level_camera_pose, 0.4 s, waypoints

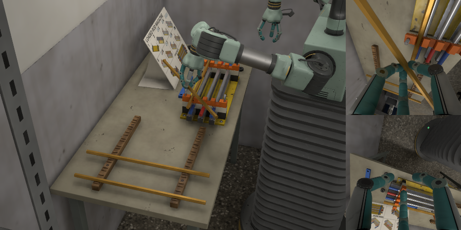R 465 884 1870, 0 100 0, -43 0 -90, 46, tips 0 -31 147, 27 15 147, -27 16 147. L 54 948 1536, -27 96 -11, 87 29 39, 6, tips 0 20 146, 4 -4 146, -6 -4 146. Base. Camera 1119, 0 58 81, 100 0 0
R616721717500600500457500410046t500500500i500500500m500500500 L513737634473596489587529539006t500500500i500500500m500500500 B500500500

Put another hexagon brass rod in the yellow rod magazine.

R616721718500600500457500410046i500499500m501499500 L534737669466594502594534500031t500472483i468520468m532519469
